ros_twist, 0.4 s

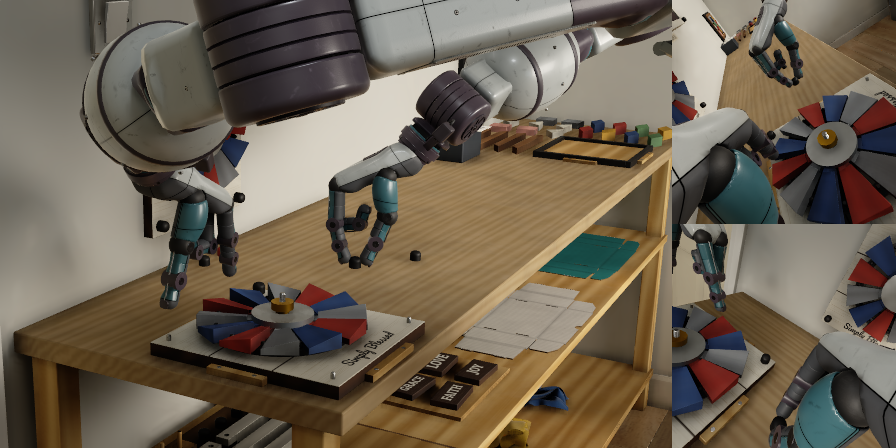R 591 109 73, -6 20 -98, 86 51 5, 2, tips 21 41 153, 24 73 155, 9 54 86. L 602 394 94, 0 0 -100, -30 95 0, 85, tips 21 14 152, 22 -129 153, 8 -54 93. Base. Camera -402 1255 531, 65 -72 -27, -74 -67 2

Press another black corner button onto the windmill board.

right_twist: {linear: {x: -0.237, y: 0.086, z: -0.001}, angular: {x: 0.00, y: 0.00, z: 0.93}}
right_gripper: {position: 0.000}
right_thumb: {thumb_x: 0.000, thumb_y: 0.000, thumb_z: 0.000}
right_index: {index_x: 0.000, index_y: 0.000, index_z: 0.000}
right_middle: {middle_x: 0.000, middle_y: 0.000, middle_z: 0.000}
left_twist: {linear: {x: 0.000, y: 0.000, z: 0.000}, angular: {x: 0.00, y: 0.00, z: 0.00}}
left_gripper: {position: 0.086}
left_thumb: {thumb_x: 0.000, thumb_y: 0.000, thumb_z: 0.000}
left_index: {index_x: 0.000, index_y: 0.000, index_z: 0.000}
left_middle: {middle_x: 0.000, middle_y: 0.000, middle_z: 0.000}
cmd_vel: {linear: {x: 0.000, y: 0.000}, angular: {z: 0.000}}
